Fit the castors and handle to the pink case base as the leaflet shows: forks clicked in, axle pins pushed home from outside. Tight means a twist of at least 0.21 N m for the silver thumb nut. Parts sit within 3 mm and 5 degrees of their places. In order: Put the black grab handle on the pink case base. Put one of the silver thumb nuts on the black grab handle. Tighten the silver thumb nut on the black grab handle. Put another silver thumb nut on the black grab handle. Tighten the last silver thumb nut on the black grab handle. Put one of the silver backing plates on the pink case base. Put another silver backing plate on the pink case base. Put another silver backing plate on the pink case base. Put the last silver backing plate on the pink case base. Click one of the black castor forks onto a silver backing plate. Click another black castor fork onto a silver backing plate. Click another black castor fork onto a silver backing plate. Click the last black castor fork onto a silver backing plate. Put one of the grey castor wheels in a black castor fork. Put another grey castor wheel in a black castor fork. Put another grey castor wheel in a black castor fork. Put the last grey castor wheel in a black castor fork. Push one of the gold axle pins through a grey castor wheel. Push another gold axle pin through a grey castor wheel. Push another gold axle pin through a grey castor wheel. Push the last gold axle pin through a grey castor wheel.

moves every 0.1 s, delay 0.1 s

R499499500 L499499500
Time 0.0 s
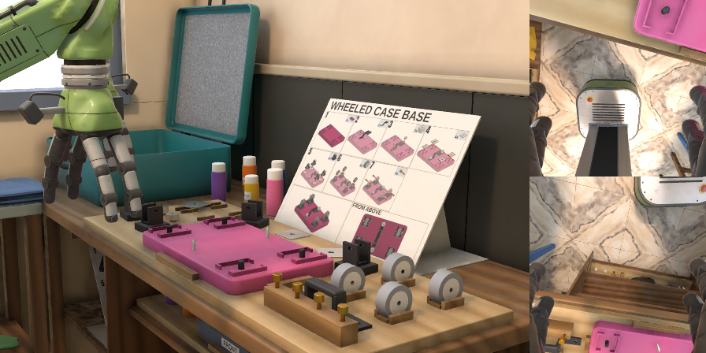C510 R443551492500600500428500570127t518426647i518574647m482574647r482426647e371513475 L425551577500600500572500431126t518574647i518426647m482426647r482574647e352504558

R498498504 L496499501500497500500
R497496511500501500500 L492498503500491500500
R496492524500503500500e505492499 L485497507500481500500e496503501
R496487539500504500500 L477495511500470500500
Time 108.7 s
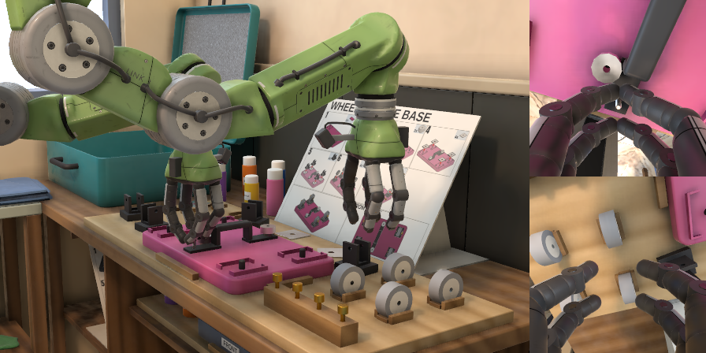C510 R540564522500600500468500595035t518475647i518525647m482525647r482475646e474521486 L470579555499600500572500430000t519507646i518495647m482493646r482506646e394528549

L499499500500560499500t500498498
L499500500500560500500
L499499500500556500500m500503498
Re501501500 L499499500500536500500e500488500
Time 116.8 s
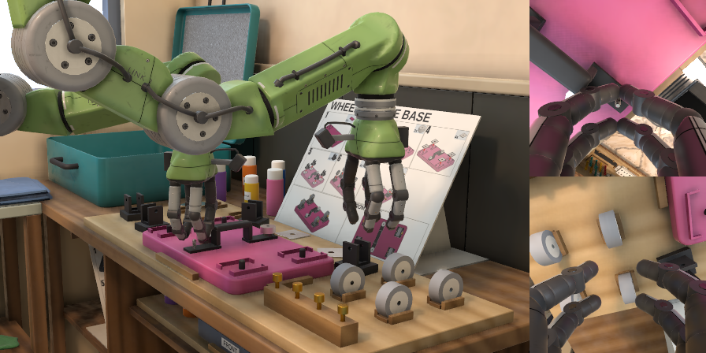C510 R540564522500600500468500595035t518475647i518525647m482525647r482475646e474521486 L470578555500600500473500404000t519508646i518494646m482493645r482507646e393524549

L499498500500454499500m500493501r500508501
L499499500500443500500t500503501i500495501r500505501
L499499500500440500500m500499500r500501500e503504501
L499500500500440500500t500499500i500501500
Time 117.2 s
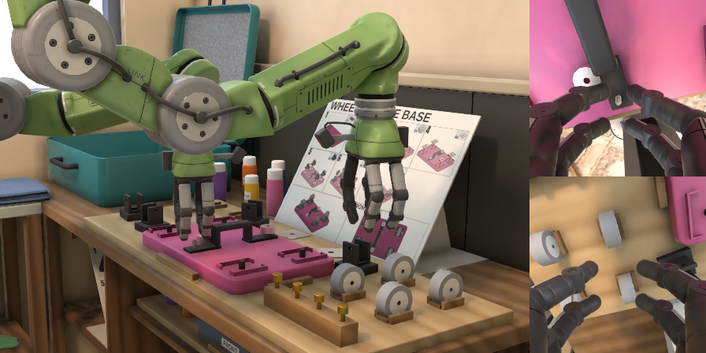C510 R540564522500600500468500595035t518475647i518525647m482525647r482475646e474521486 L470577555500600500536500407014t519515647i518485647m482485646r482515646e393526549

L499500499500440500500i500501500m500501500r500499500
L499500499500440500500t500499500
L499499500500440500500t500499500i500501500
L499500500500440500500t500499500i500501500m500501500r500499500
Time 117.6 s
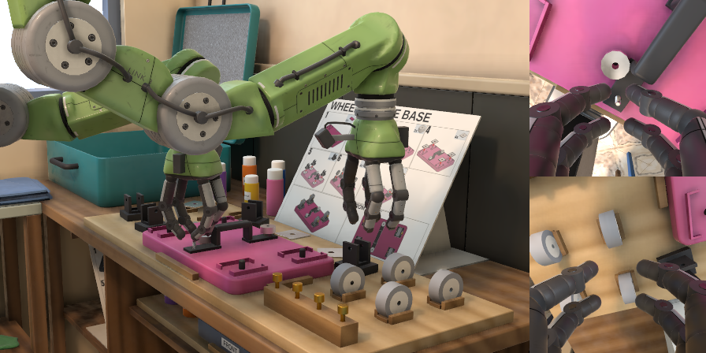C510 R540564522500600500468500595035t518475647i518525647m482525647r482475646e474521486 L470577555500600500594500466013t519514647i518486647m482486646r482514646e394528549

L499499500500440500500t500499500
L499499500500440500500
L499499500500440500500
L499500500500440500500
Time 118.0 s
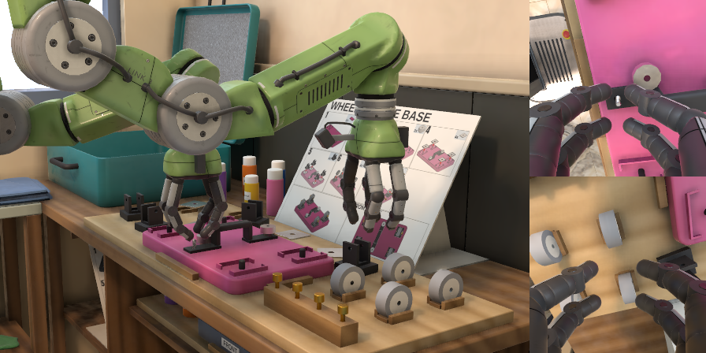C510 R540564522500600500468500595035t518475647i518525647m482525647r482475646e474521486 L470577555500600500587500549011t519513647i518487647m482487646r482513646e394532549

L499500499500440500500
L499500500500440500500
L499500500500440500500
L499500500500440500500
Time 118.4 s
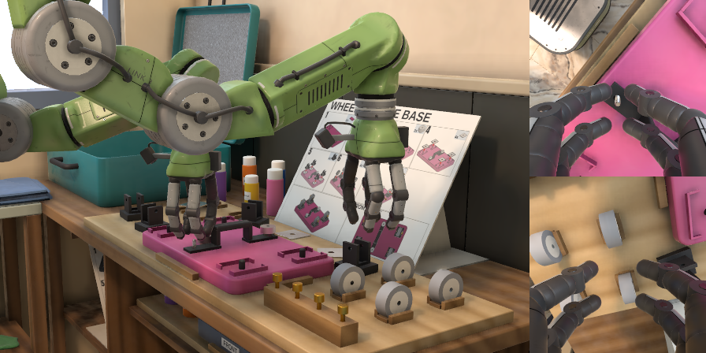C510 R540564522500600500468500595035t518475647i518525647m482525647r482475646e474521486 L470577555500600500519500598011t519513647i518487647m482487646r482513646e395534549

L500499500500440500500
L499499500500440500500
L499499500500440500500
L499500500500440500500
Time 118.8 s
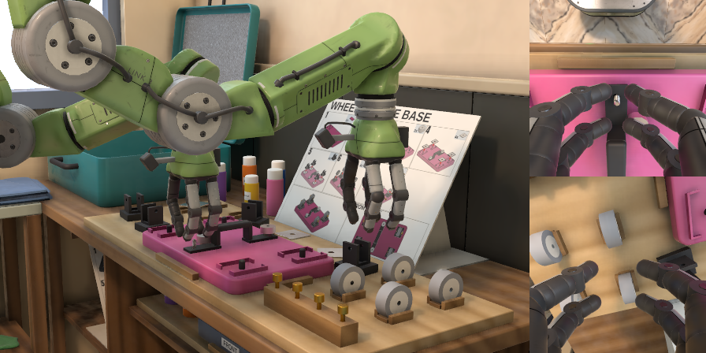C510 R540564522500600500468500595035t518475647i518525647m482525647r482475646e474521486 L470577555500600500438500579011t519513647i518487647m482487646r482513646e396537549

L499500499500440500500
L499499500500440499500
L499500500500440499500
L499503500500440500500
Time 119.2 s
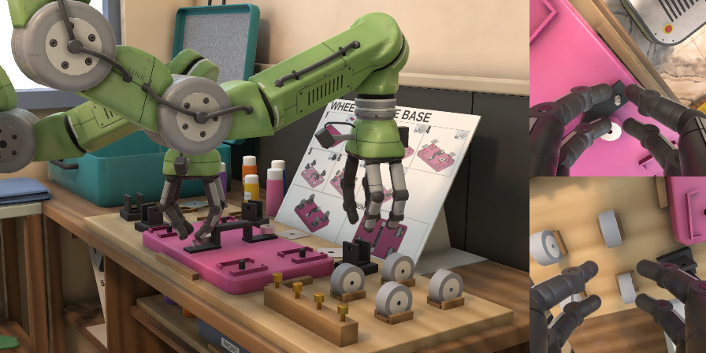C510 R540564522500600500468500595035t518475647i518525647m482525647r482475646e474521486 L470577555500600500400500505011t519513647i518487647m482487646r482513646e397539549

L499506500500444500500
L499506500500464500500
L499502500499485500500
hold
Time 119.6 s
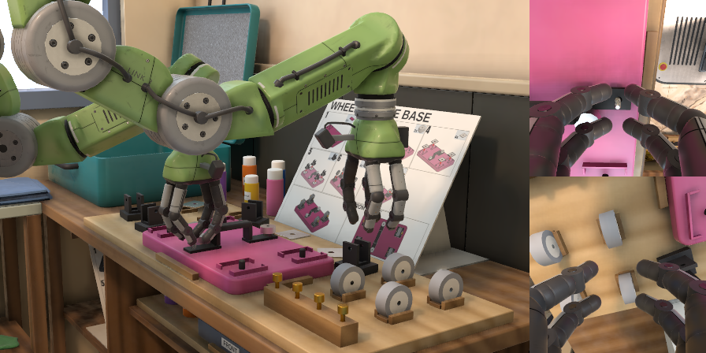C510 R540564522500600500468500595035t518475647i518525647m482525647r482475646e474521486 L470579555500600500417500444011t519513647i518487647m482487646r482513646e397541549

hold
Lt500497500i500503500m500502500r500498500
L499500500t500495500i500505500m500504500r500496500
Lt500495500i500505500
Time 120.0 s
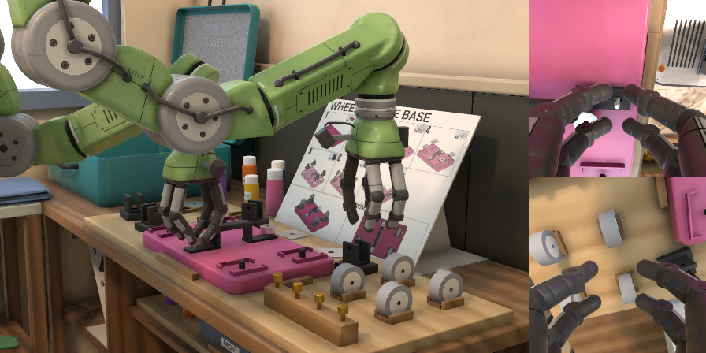C510 R540564522500600500468500595035t518475647i518525647m482525647r482475646e474521486 L470579555500600500418500443008t519511647i518488647m482488646r482512646e397541549

Lt500495500i500506500m500504500r500496500
Lt500495500i500506500m500504500r500496500
Lm500504500r500496500
Lt500499500i500503499m500501500r500499500
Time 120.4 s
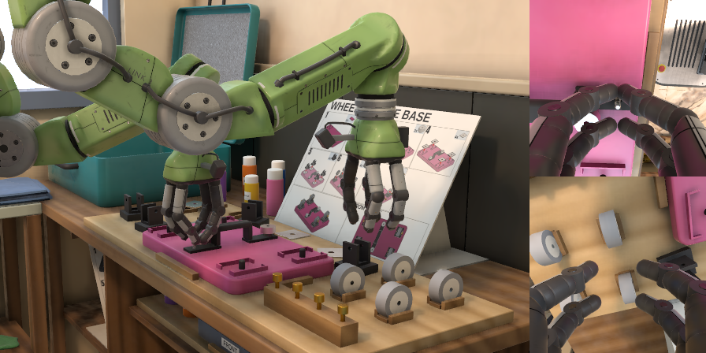C510 R540564522500600500468500595035t518475647i518525647m482525647r482475646e474521486 L470579555500600500418500443000t519506647i518493648m482493646r482508646e397541549

Lt500495498i500508496m500505498r500495498
L499499500500504500500m500506498
L499499500500524500500i500508497r500495498
L499500500500546500500
L499500500500557500500
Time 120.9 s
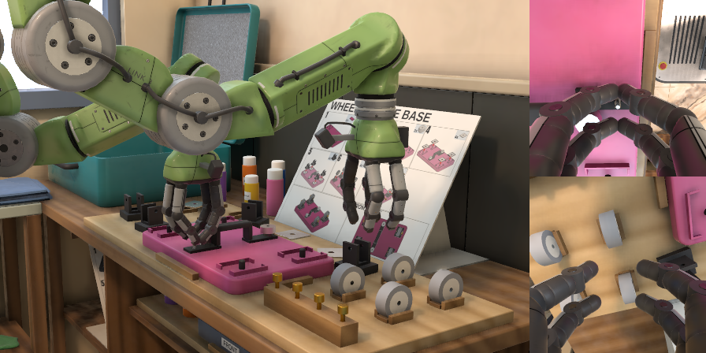C510 R540564522500600500468500595035t518475647i518525647m482525647r482475646e474521486 L470579555500600500415500448000t519506647i518494647m482494646r482507646e397540549

L499499500500560499500
L499499500500560499500i500507497m500503498
L499500500500560500500
L499500499500560500500t500496498i500506497
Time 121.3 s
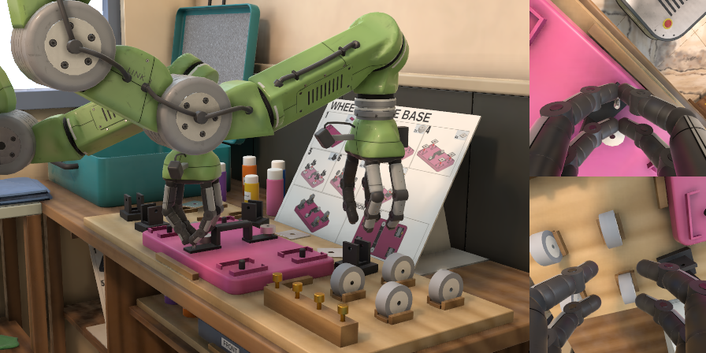C510 R540564522500600500468500595035t518475647i518525647m482525647r482475646e474521486 L470579555500600500407500536000t519506647i518494647m482495646r482507647e396539549

L499500500500560500500
L499499500500560500500
L499499500500560500500
L499499500501560500500
